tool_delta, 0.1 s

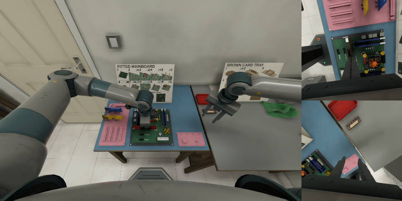R 330 547 305, 0 100 0, 71 0 -71, 50. L -28 631 293, 0 100 0, 0 0 100, 1. Base. Head 0 52. Camera 720, 0 79 61, 100 0 0

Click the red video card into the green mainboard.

R500500500 L500500498500500500515 B500500500
